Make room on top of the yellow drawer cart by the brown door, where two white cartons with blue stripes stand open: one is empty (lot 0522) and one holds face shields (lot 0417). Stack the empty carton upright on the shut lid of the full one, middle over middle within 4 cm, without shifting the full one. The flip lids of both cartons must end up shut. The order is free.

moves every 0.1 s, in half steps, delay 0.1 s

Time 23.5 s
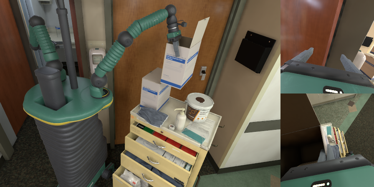C533 R567597510531593480447499415003e481572502 L339631642579508561561498421110e324569562

hold
R478494512
R456494529
R435492546
R422494556502500498500
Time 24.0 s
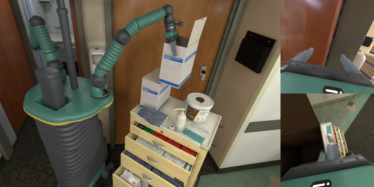C533 R560597516531593479446499416003e474567502 L340631642579508561562498421110e324569562

R417494559
R417494557
R422496554504500499500
R431500549
R452510534
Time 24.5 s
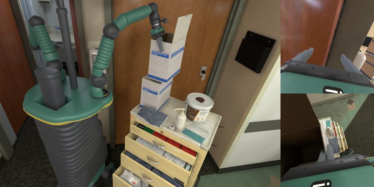C533 R541596530533592479446500416003e461563502 L339631642579508561562498421110e324569562

R475520516
R493524503
R500520498
R503510496
R501500496
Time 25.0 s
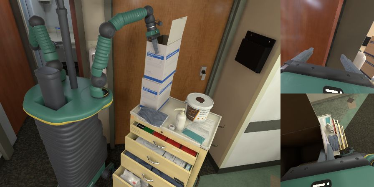C533 R536602534532592480446500416003e455561501 L339631642579508561561498421110e324569562

hold
hold
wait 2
R503496496
hold
R501496496502500498500
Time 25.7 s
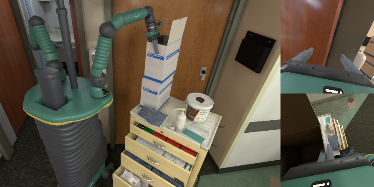C533 R536602534532593480446500416003e455561501 L339631642579508561561498421110e324569562

hold
hold
R499498496500500500522
hold
hold
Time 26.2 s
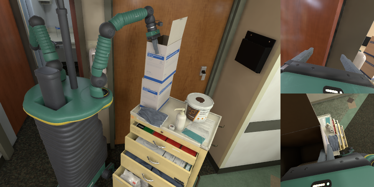C533 R536602534532592479446500416017e455561501 L339631642579508561561498421110e324569562

hold
hold
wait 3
R498472498505500497540
R498444500509500495540
R494422499511500494540
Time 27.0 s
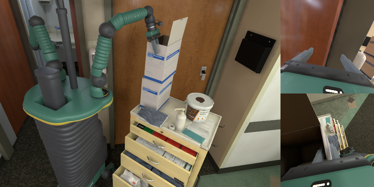C533 R536600534533592481446502416027e455561501 L339631642579508561561498421110e324569562

R494414497513500494540
R496412487516500491540
R498422473520500489539
R503438450527498486500
R506454428531498485500
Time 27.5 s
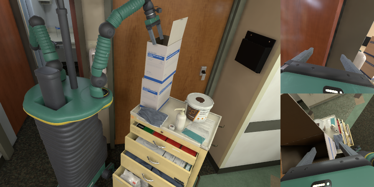C533 R535579532540592493447517417099e454561500 L339631642579508561561498421110e324569562

R507462414533500483500
R509464410534500481500
R522468417531500483500e459498491
R539472426527500484500e492500497
R565480440520500487500
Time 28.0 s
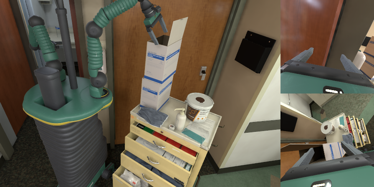C533 R537569512553582520453548426109e439559494 L338631642579508561561498421110e324569562

R583486455516500491500
R584492484511500494500
R573494514507500495500
R553494548
R533492571
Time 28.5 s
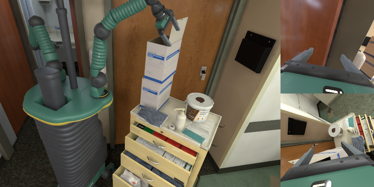C533 R555566504559574531458561433109e452560492 L339631642579508561561498421110e324570562

R499488575
R468486566
R444486553
R433492545500500500500
R428504542497500504500
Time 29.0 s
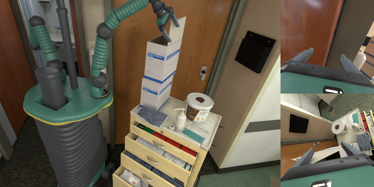C533 R553564523560574530458562433109e448560494 L339631642579508561562498421110e324569562

R429516545493500505500
R438532544491500507500
R444546541488500508500
R454560533486500510500
R465570526486500510500
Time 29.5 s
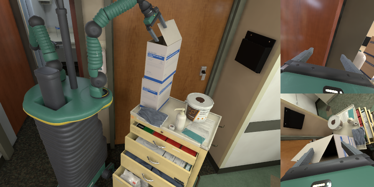C533 R536572535557579524455554429109e435560494 L339631642579508561562498421110e324569562

R483572515486498510500
R497566508488498508500 L503496496
R502552500
R502534498
R501516496500500502500
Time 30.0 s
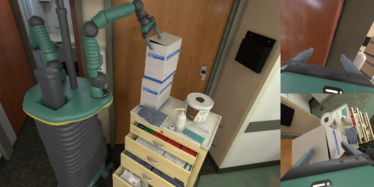C533 R532589539552584517452545424109e432560494 L339631642579508561561498421110e324569562

R499500496
R496478497
R494458499
R485444506500500502500
R474442512498500502500
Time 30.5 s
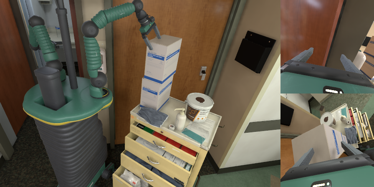C533 R531586540551584517452544424109e434560494 L339631642579508561561498421110e324569562

R454454521493500503500
R436470530491500507500
R427480534489500506500
R425486536488500508500
R427488534490500509500
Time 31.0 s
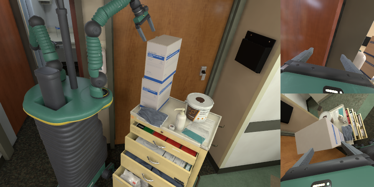C533 R516575548548587510450536421109e437559496 L339631642579508561562498421110e324569562

R432488531491500507500
R447490523493500505500
R465492514495500505500
R485496506
R498498498
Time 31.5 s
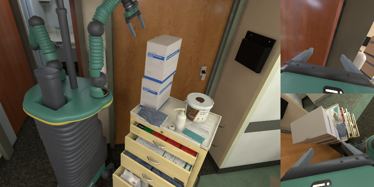C533 R501573555543590504448528419109e441560499 L339631642579508561561498421110e324569562

hold
R503498494500500500500
hold
R501498496
hold
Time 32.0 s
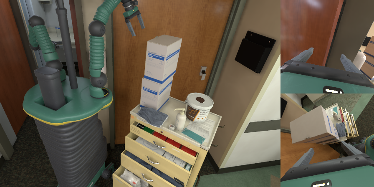C533 R501573555543590504448528419109e442560499 L339631642579508561561498421110e324569562

hold
hold
hold
hold
hold
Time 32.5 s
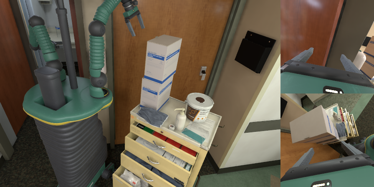C533 R501573555543590504448528419109e442560499 L339631642579508561561498421110e324569562

hold
hold
hold
hold
hold
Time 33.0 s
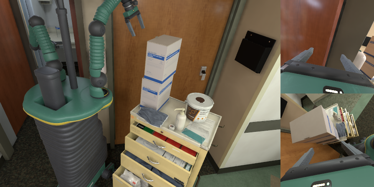C533 R501573555543590504448528419109e442560499 L339631642579508561561498421110e324569562

done
